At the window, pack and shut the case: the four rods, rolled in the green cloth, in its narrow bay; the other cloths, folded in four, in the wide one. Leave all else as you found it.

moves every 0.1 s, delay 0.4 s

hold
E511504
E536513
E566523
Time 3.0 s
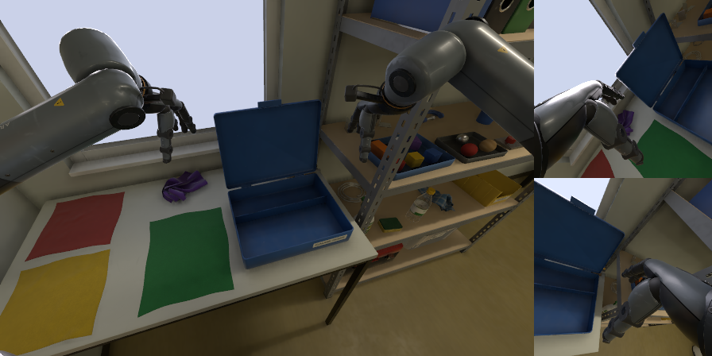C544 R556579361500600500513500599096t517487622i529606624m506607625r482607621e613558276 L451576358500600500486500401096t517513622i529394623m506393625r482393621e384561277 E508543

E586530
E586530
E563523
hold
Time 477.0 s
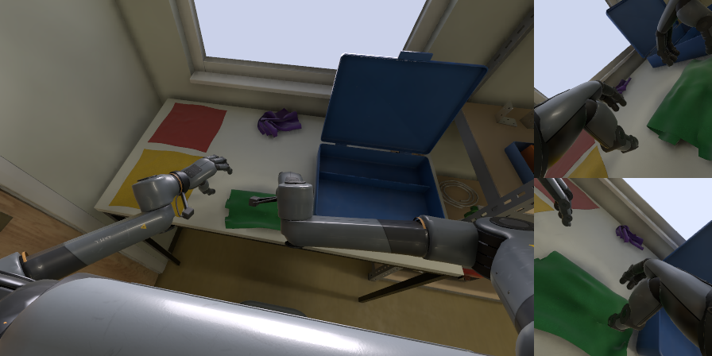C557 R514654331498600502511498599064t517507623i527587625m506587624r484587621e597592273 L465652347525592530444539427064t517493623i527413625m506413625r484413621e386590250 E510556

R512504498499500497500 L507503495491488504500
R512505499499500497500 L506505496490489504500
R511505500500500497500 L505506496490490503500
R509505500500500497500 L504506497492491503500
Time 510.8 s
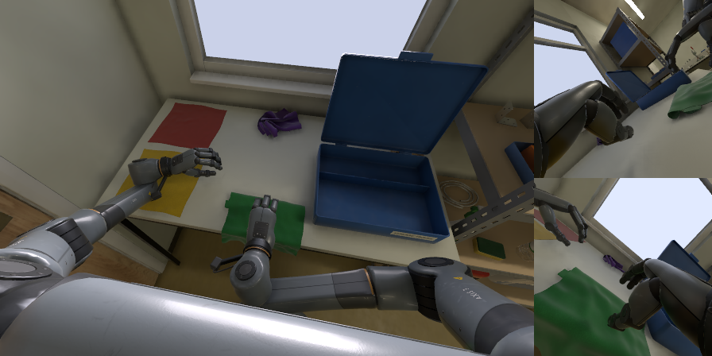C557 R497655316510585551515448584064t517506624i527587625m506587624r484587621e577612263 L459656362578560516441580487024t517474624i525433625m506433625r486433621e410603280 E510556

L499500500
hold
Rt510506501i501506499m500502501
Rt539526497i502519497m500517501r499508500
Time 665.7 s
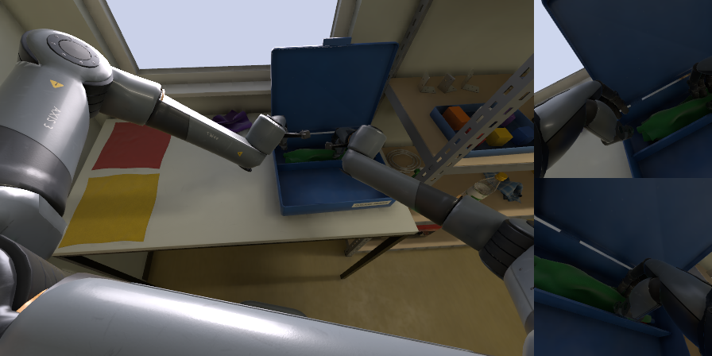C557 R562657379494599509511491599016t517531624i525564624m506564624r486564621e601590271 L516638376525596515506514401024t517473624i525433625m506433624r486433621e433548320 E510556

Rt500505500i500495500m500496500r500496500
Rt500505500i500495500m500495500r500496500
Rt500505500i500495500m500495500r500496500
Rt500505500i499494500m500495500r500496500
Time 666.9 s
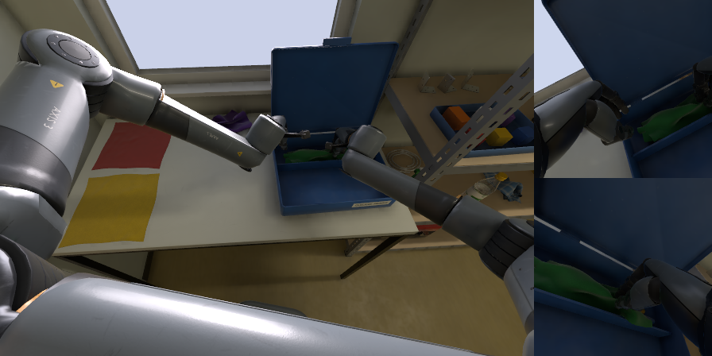C557 R562657379494599509511491599000t516537625i524551625m506551626r487550621e601590271 L516638376525596515506514401024t517473624i525433625m506433624r486433621e433548320 E510556

hold
hold
hold
hold
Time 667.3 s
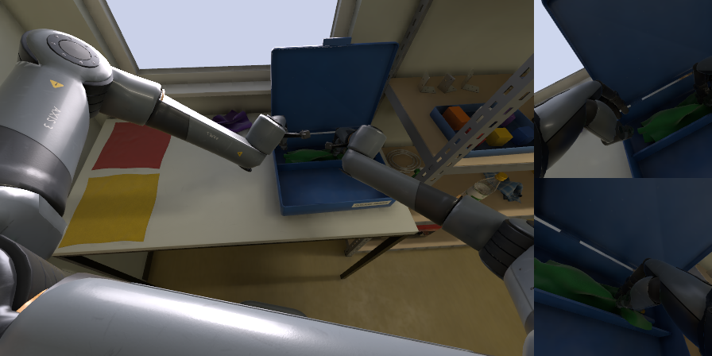C557 R562657379494599509511491599000t515540625i524549625m506552626r487547621e601590271 L516638376525596515506514401024t517473624i525433625m506433624r486433621e433548320 E510556

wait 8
R500498500 L499500500
R500497501 L498499499500501500500
R500494501501499500500 L497499498500502500500
R500492501501498500500 L496499498500502500500
R500490501502498500500 L495499497500503500500
R499489502502498500500 L494498496501503500500
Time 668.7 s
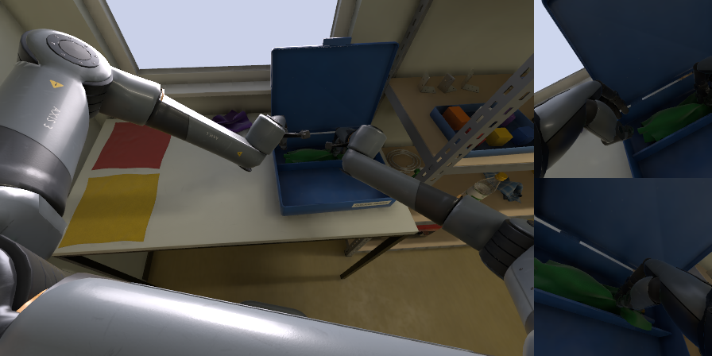C557 R562656379494599509511491599000t515540625i524549624m506552626r487547621e601590271 L516638376525596515506514401024t517473624i525433625m506433624r486433621e433548320 E510556

R500489502501498500500 L494498496501503500500
R500488502501498500500 L494499496501503500500
R500488502502498500500 L495499496501504500500
R500488501502498500500e506492501 L495498496500504500500
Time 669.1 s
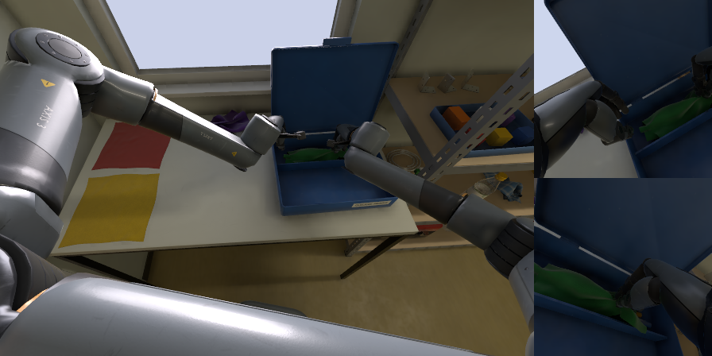C557 R562653380494599511508489599000t515540625i524549624m506552626r487547621e603589271 L514638375525596514502514401024t517473624i525433625m506433624r486433621e431547320 E510556

R501488501501498500500e506492501 L495498496500503500500
R501488501501498500500e504494500 L496498496501503500500
R500489501502498500500e504495499 L495498495501504500500
R500488501502498500500 L495498495501504500500
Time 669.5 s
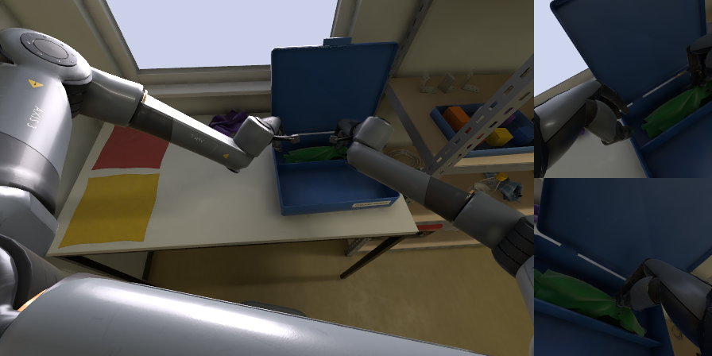C557 R562649380494599513506487599000t515540625i524549624m506552626r487547621e604587271 L512637373526596514498516401024t517473624i525433625m506433624r486433621e427547318 E510556

R500489500502498500500 L495498495501504499500
R500488501 L496498496501504499500
R500488501501499500500 L496498495501503500500
R500487501502498500500 L496498495501503500500
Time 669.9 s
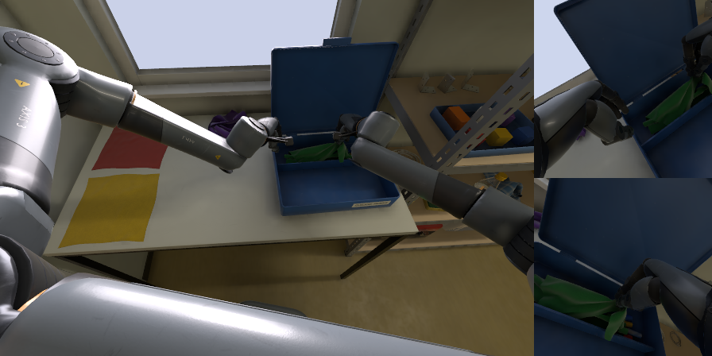C557 R562644381493599515503485599000t515540625i524549624m506552626r487547621e606584271 L510636372526595514493516402024t517473624i525433625m506433624r486433621e423546317 E510556

R501489500502498500500 L496498495501504500500
R500489500501498500500 L497498494501504500500e494497497
R500488500501498500500 L496499494502503499500e494498497
R500488500502499500500 L497498494502503499500e492501496
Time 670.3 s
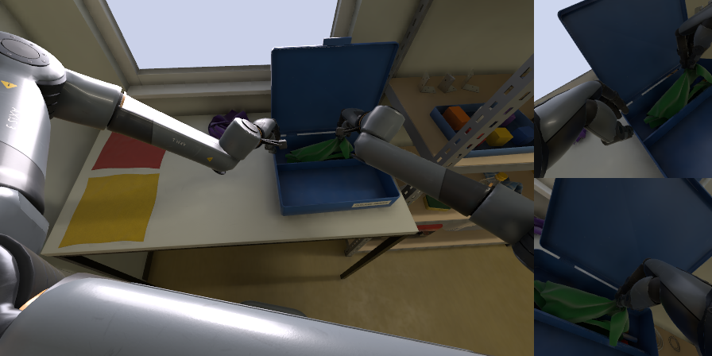C557 R562638382493598517500483598000t515540625i524549624m506552626r487547621e608582270 L508635369528595514487518403024t517473624i525433625m506433624r486433621e420545316 E510556

R500488501502499500500 L496498494502504500500e493500496
R500488500501498500500 L497498494502504500500e492500496
R500487500502498500500 L497498494502504499500e493500496
R500488500502499500500 L497499494501503499500e493501496
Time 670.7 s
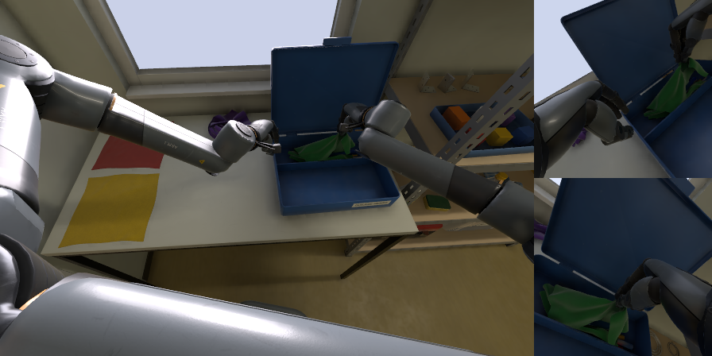C557 R563633382493598519497480598000t515540625i524549624m506552626r487547621e610580270 L506635367529594515482521404024t517473624i525433625m506433624r486433621e417545314 E510556

R500489500501499500500 L497499495501503500500
R500490500501499500500 L498499495502503500500
R500493500501499500500 L499499496
R500496499 L499499497
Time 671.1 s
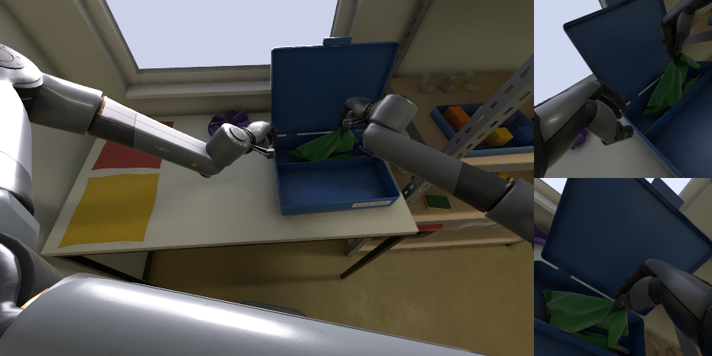C557 R562628382492597522495478597000t515540625i524549624m506552626r487547621e611578269 L505634364531594516476524406024t517473624i525433625m506433624r486433621e414545312 E510556

R501497499 L500499499500501499500
hold
L500500500500500500500
R499500500
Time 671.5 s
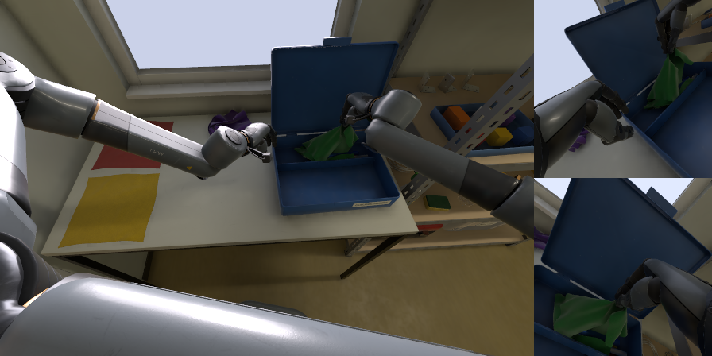C557 R562625382492597523494476597000t515540625i524549624m506552626r487547621e612576269 L505633363531594517474526407024t517473624i525433625m506433624r486433621e411545311 E510556

hold
hold
hold
hold
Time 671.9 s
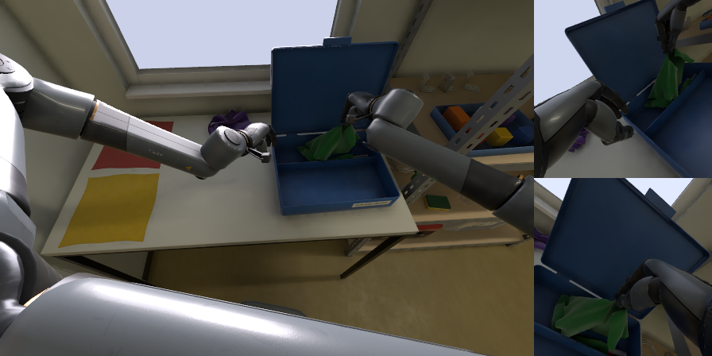C557 R563624382492597523494476597000t515540625i524549624m506552626r487547621e613576269 L504633363532593517473526407024t517473624i525433625m506433624r486433621e411546311 E510556

hold
hold
R500498501501500500500
R500498502
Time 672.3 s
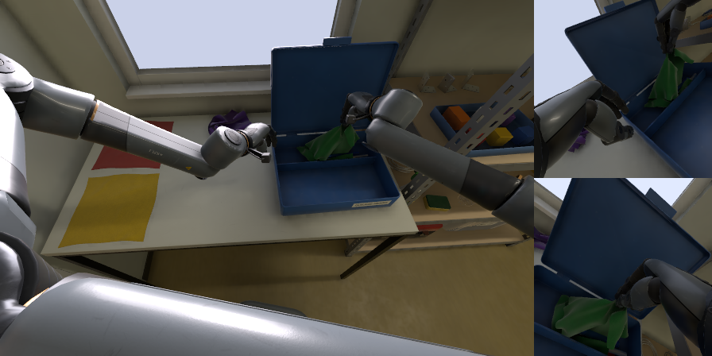C557 R563624382492597523494476597000t515540625i524549624m506552626r487547621e612576269 L504633363532593517473526407024t517473624i525433625m506433624r486433621e411546311 E510556

R500497503502500500500
R499496503502500500500
R499495504502500500500
R499494505503500500500
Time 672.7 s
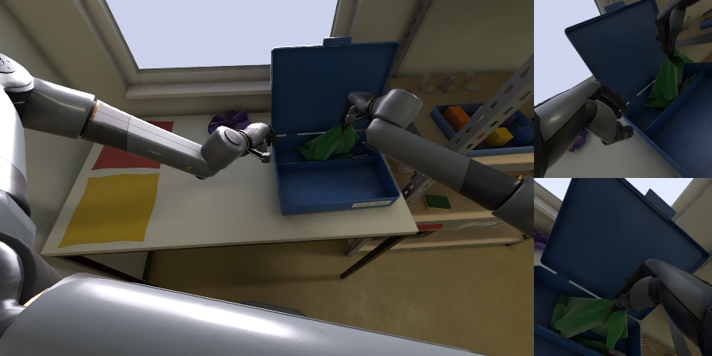C557 R563624382492597524494476597000t515540625i524549624m506552626r487547621e612576269 L504633363532593517473526407024t517473624i525433625m506433624r486433621e411546311 E510556

R499494505503500500500
R499494505503500500500
R499493505503500500500
R499494504503500500500
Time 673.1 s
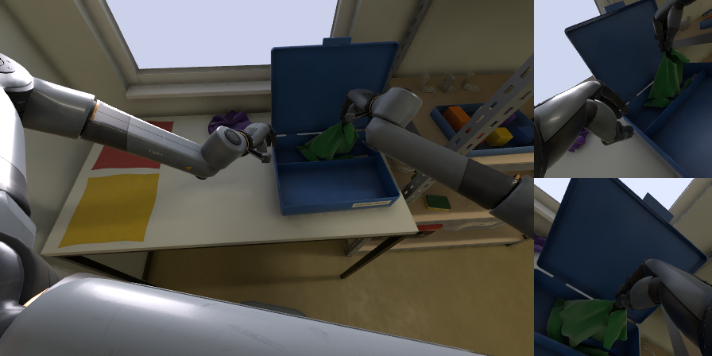C557 R562623384492596527494473596000t515540625i524549624m506552626r487547621e612577269 L504633363532593517473526407024t517473624i525433625m506433624r486433621e411546311 E510556

R499494504503500500500
R500493504503500500500
R500493504503501500500
R499493504503501500500
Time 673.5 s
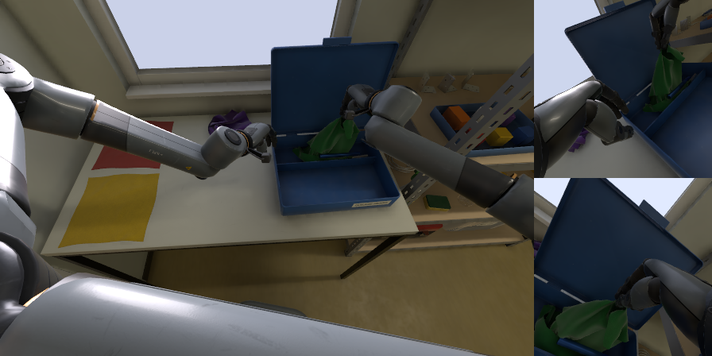C557 R562620387492595531494469595000t515540625i524549624m506552626r487547621e611577270 L504633363532593517473526407024t517473624i525433625m506433624r486433621e411546311 E510556

R498493504503500500500
R498493504503500500500
R499492503503500499500
R499493502503500499500
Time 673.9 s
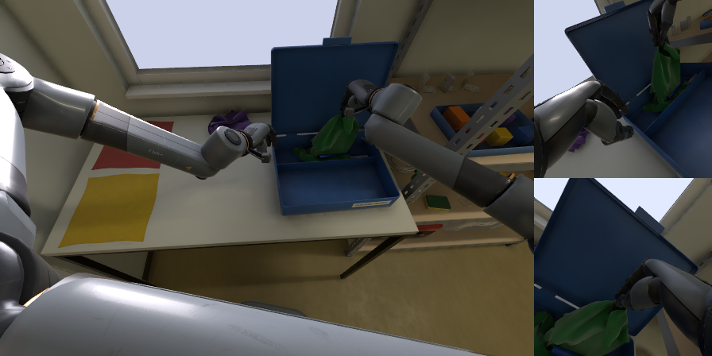C557 R562618389492593535494465593000t515540625i524549624m506552625r487547621e610578270 L504633363532593517473526407024t517473624i525433625m506433624r486433621e411546311 E510556

R499492502504500500500
R499493503503500500500
R499493503502500500500
R499494502502500500500
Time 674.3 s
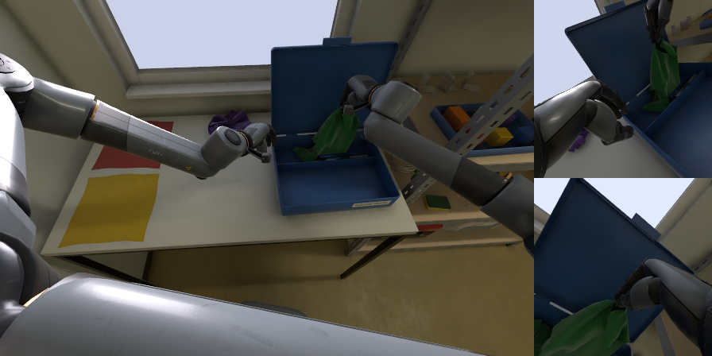C557 R561614391493592539494461592000t515540625i524549624m506552625r487547621e610579270 L504633363532593517473526407024t517473624i525433625m506433624r486433621e411546311 E510556

R499495501502501500500
R499497500
R499498500501500500500
hold
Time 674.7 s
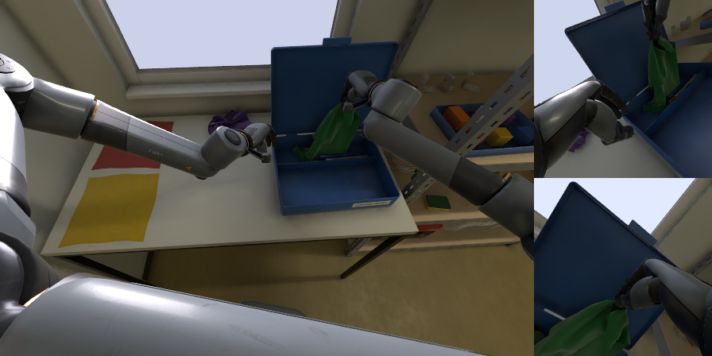C557 R561612392493590542494457590000t515540625i524548624m506552625r487547621e609579271 L504633363532593517473526407024t517473624i525433625m506433624r486433621e411546311 E510556

hold
hold
hold
hold
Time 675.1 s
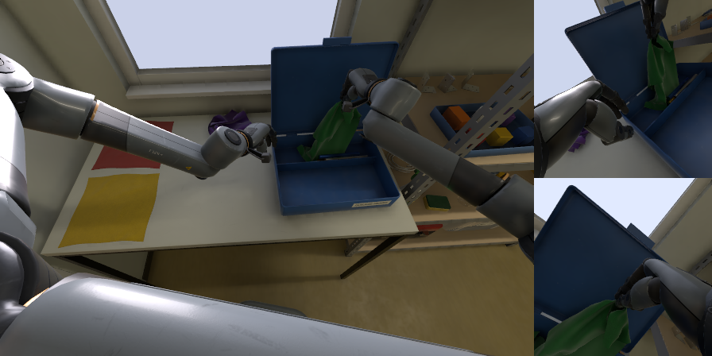C557 R561610392493590544494456589000t515540625i524548624m506552625r487547621e609580271 L504633363532593517473526407024t517473624i525433625m506433624r486433621e411546311 E510556

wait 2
R500498500
R499497500
R499495500501499500500
R498494501502499500500
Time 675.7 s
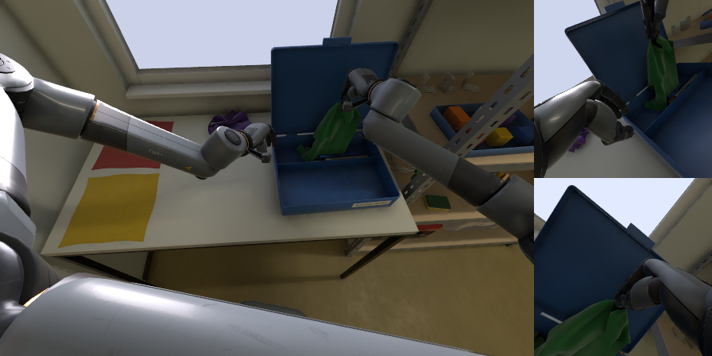C557 R560611392493590544494456589000t515540625i524548624m506552625r487547621e609580270 L504633363532593517473526407024t517473624i525433625m506433624r486433621e411546311 E510556

R498493502502499500500
R498492501502499500500e501496501
R498491501502499500500e501496501
R497491501502499500500e501498500
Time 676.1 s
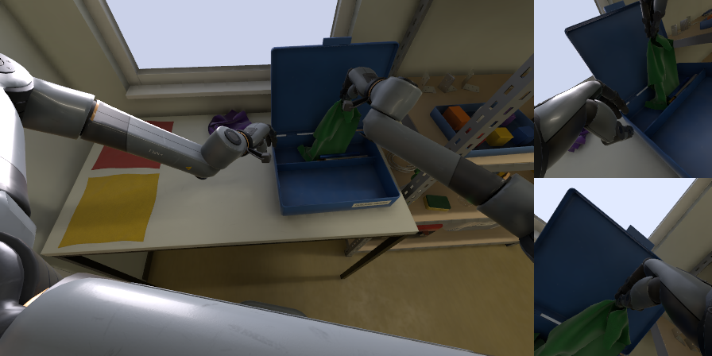C557 R560609393493589545493455589000t515540625i524548624m506552625r487547621e609580271 L504633363532593517473526407024t517473624i525433625m506433624r486433621e411546311 E510556

R497492500503499500500e501499500
R498491500e501499499
R498492499502499500500e501499499
R497492499
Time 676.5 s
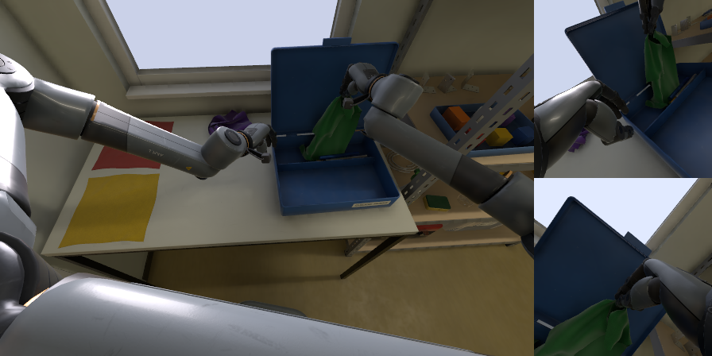C557 R559606393492588547492452588000t515540625i524548624m506552625r487547621e609579271 L504634363532593517473526407024t517473624i525433625m506433624r486433621e411546311 E510556

R498492499502499500500
R498491499502498501500
R498492498502498501500
R497491498502498500500
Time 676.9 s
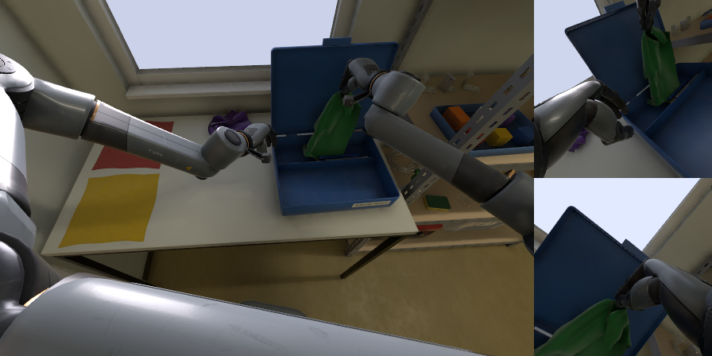C557 R558603393492586550491450586000t515540625i524548624m506552625r487547621e610578271 L504633363532593517473526407024t517473624i525433625m506433624r486433621e411546311 E510556

R497493497
R497492497501499500500
R498493497502498501500
R498493497
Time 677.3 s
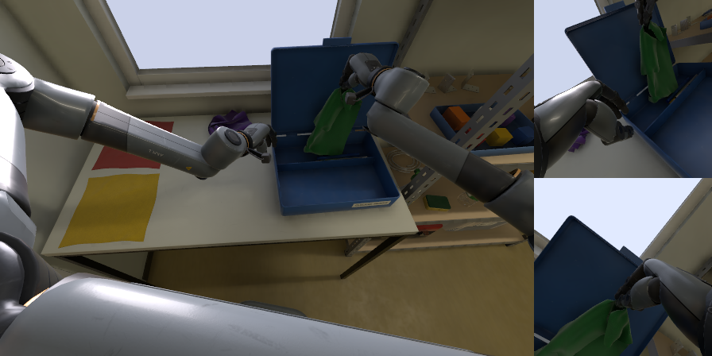C557 R557599393490585552489447584000t515540625i524548624m506552625r487547621e610578270 L504633363532593517473526407024t517473624i525433625m506433624r486433621e411546311 E510556

R498494497501499500500
R498494497501498500500
R499495498
R499497498
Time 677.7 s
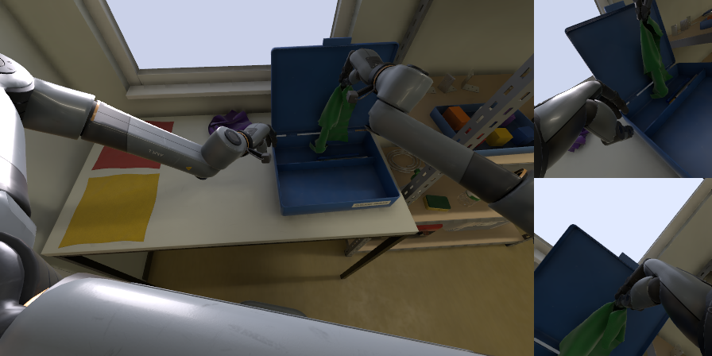C557 R556596392488584554488445583000t515540625i524548624m506552625r487547621e611577270 L505633363532593517473526407024t517473624i525433625m506433624r486433621e411546311 E510556

R499498499
hold
hold
hold
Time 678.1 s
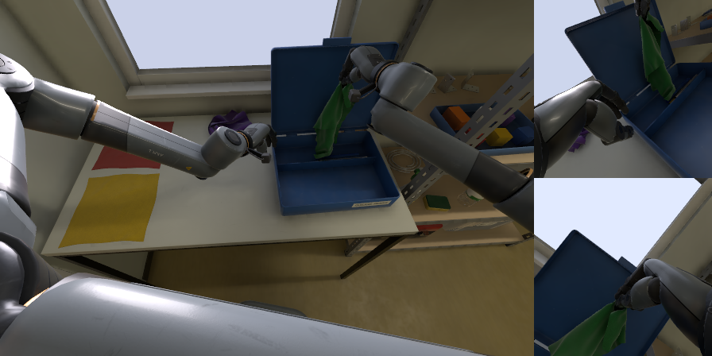C557 R555594391487583554486444582000t515540625i524548624m506552625r487547621e612576269 L505633363532593517473526407024t517473624i525433625m506433624r486433621e411546311 E510556

hold
hold
hold
hold
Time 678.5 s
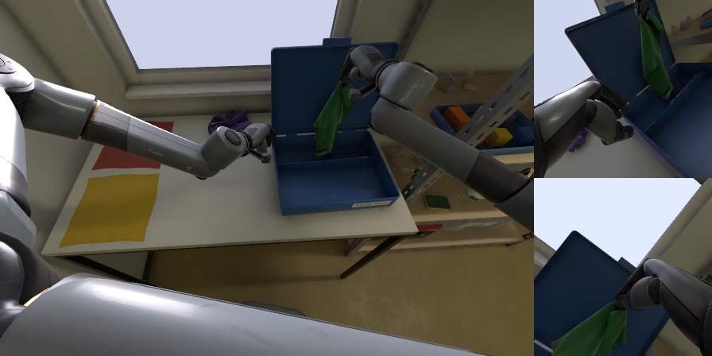C557 R555594391487583554486444582000t515540625i524548624m506552625r487547621e612576269 L504633363532593517473526407024t517473624i525433625m506433624r486433621e411546311 E510556

hold
hold
hold
hold
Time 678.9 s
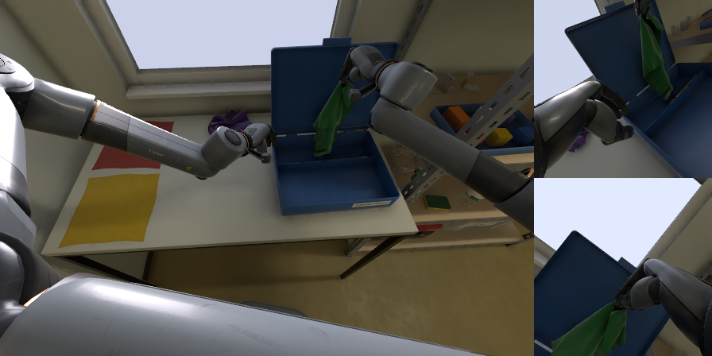C557 R555594391487583554486444582000t515540625i524548624m506552625r487547621e612576269 L504633363532593517473526407024t517473624i525433625m506433624r486433621e411546311 E510556

hold
hold
hold
hold
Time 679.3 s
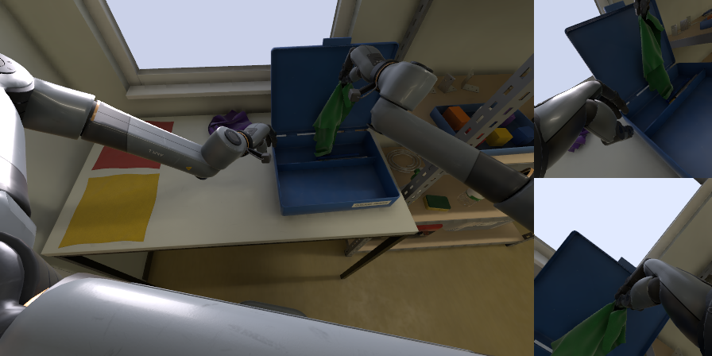C557 R555594391487583554486444582000t515540625i524548624m506552625r487547621e612576269 L504633363532593517473526407024t517473624i525433625m506433624r486433621e411546311 E510556

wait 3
R500496498501500500500 L498499499499500499500t500502500i500498500m500498500r500498500
R499492495502500500500 L496499498498501497500t500508500i501492500m500492500r499492500
R497487492502501500500 L493499497497501495500t500513500i501487500m500487500r499489500
R495483490503501500500 L490499497496502493500t500514500i501487500m500486500r499488500
R493479488503501500500 L489498496495502491500i501491500r499491500
R493478486503501500500 L487499496494502490500
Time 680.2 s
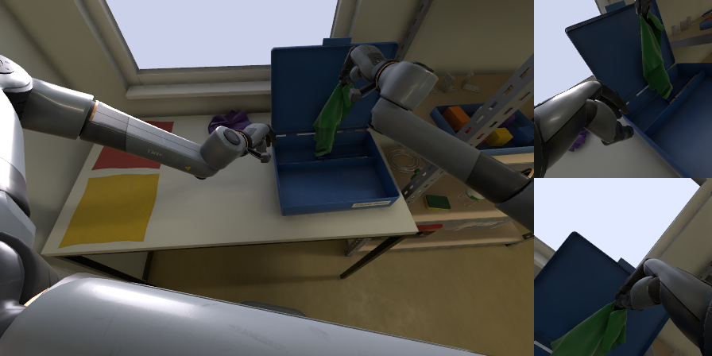C557 R555593391487583555486444582000t515540625i524548624m506552625r487547621e612576269 L504633362532593516473525407024t517474624i525433625m506433625r486432621e411546311 E510556

R492477484504501500500e506494495 L487500495493502490500
R491479483504502500500e505497495 L487500495494501490500e479519479
R489481482504502500500 L488500495494501490500e479525476
R487485480503502500500 L488500495494501490500e480529473
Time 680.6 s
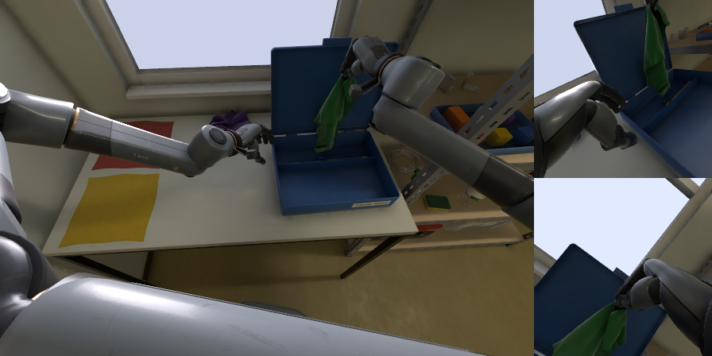C557 R553586387488581558487441580000t515540625i524548624m506552625r487547621e614576267 L501633361542590510473523406053t517488624i527419625m506418625r484420621e404548306 E510556

R486488478503502500500 L488500495494501489500
R485490477503502500500 L488501495495500489500
R484492477502502500500 L488502495495500489500
R483493478502503500500 L489501495495500489500
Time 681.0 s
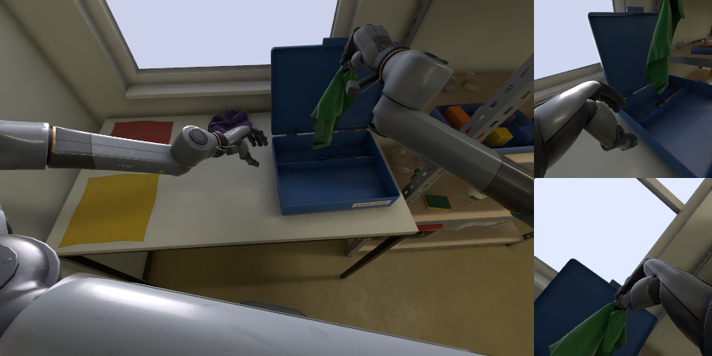C557 R549576379490577563489436576000t515540625i524548624m506552625r487547621e616575265 L496632358556583499474517405056t517489624i527417625m506417625r484417621e395555297 E510556

R482494478502503500500 L488502495495500490500
R482495478502503500500 L489502495495499489500
R482495479502503500500e494504506 L489503495495499489500
R481496479501503500500 L489503494495499489500
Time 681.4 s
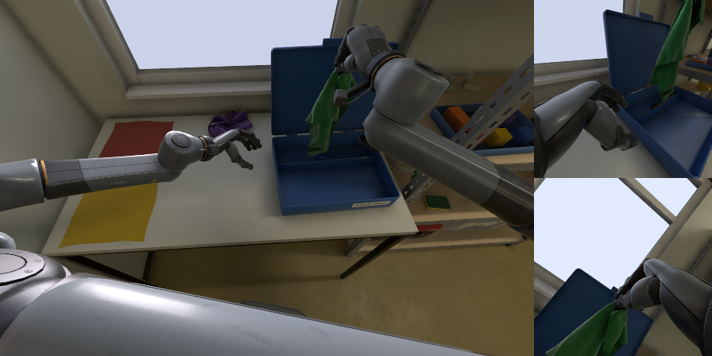C557 R542572369492574567492433574000t515540625i524548624m506552625r487547621e616577263 L491632356568573492476513404056t517489624i527417625m506417625r484417621e389569285 E510556

R481496478501502499500 L490503494495499489500
R480498478501502499500 L490504494494499490500
R480498479501503500500 L490504494494499490500
R481498480501503500500 L491505495495499489500
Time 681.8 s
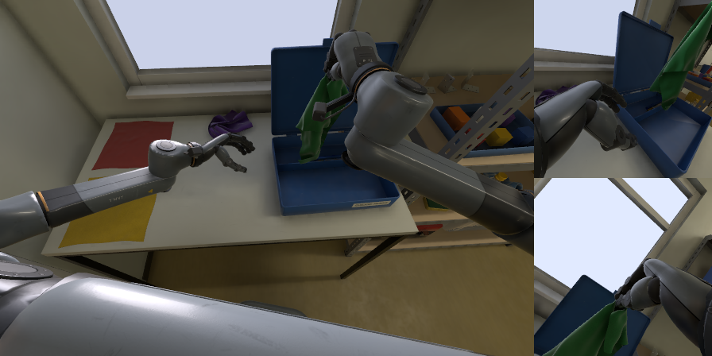C557 R535570361494572569495431572000t515540625i524548624m506552625r487547621e613580265 L487633354577562488478509403056t517489624i527417625m506417625r484417621e387581273 E510556

R482499481501503500500e487504513 L492504495496499490500
R484500484 L493504495496499492500
R488500488500502500500 L495503496497499494500
R493499492 L497502497498500496500
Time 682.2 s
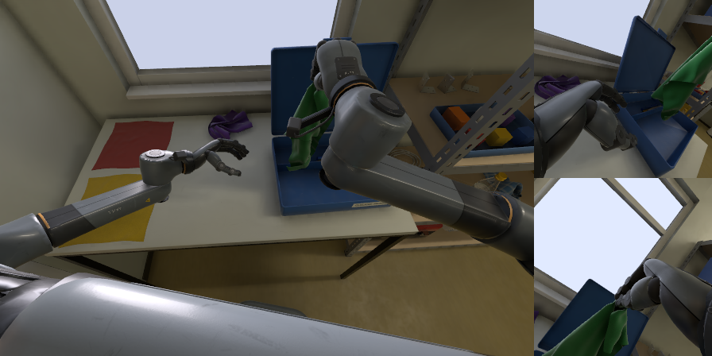C557 R526568350498571571498429571000t515540625i524548624m506552625r487547621e608583269 L482634351587546485481504402056t517489624i527417625m506417625r484417621e388588266 E510556

R496500496 L498500499499500498500
hold
hold
hold
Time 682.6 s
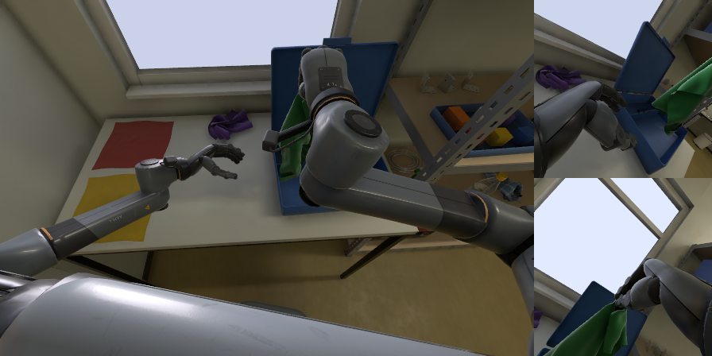C557 R521567345500570571500429570000t515540625i524548624m506552625r487547621e603585274 L479635349592536484482501402056t517489624i527417625m506417625r484417621e389593260 E510556

hold
hold
B500500505
B500500518
